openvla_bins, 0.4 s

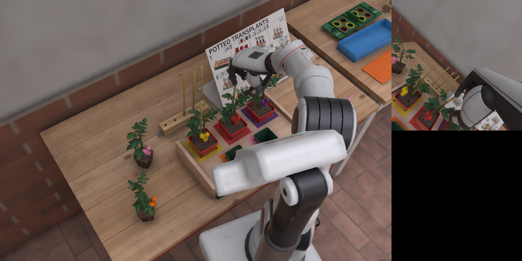R 154 -148 1351, -4 48 88, -68 -65 33, 22, tips 21 36 176, 21 97 178, 9 61 105, -14 57 94, -30 56 84. Base. Camera 2119, 0 -58 -82

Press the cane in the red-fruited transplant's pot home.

116 109 130 128 128 128 6 128 139 128 129 117 129 128 128 128 128 128 128 128 128 128 128 128 128
